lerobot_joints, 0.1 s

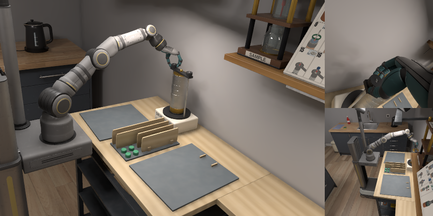R joints -20 50 -20 31 -19 66 66, 697 55 1168, 27 2 -96, 65 -74 17, 26, tips 11 17 104, 21 56 106, 5 56 105. Torso joints 580. Base. Camera -255 -1155 1663, 54 72 -44, 82 -56 8
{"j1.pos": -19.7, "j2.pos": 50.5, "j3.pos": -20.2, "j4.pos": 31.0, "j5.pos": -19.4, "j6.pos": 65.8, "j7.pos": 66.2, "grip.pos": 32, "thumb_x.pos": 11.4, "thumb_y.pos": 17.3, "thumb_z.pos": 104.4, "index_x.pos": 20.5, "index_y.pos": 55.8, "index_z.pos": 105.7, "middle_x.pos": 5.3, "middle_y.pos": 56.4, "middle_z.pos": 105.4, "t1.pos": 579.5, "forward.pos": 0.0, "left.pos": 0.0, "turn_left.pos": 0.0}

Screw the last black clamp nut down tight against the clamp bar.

{"j1.pos": -20.3, "j2.pos": 45.5, "j3.pos": -19.3, "j4.pos": 39.8, "j5.pos": -19.8, "j6.pos": 58.8, "j7.pos": 61.7, "grip.pos": 35, "thumb_x.pos": 11.4, "thumb_y.pos": 16.5, "thumb_z.pos": 104.4, "index_x.pos": 20.0, "index_y.pos": 57.3, "index_z.pos": 105.7, "middle_x.pos": 5.3, "middle_y.pos": 57.9, "middle_z.pos": 105.5, "t1.pos": 579.6, "forward.pos": 0.1, "left.pos": 0.0, "turn_left.pos": 0.0}
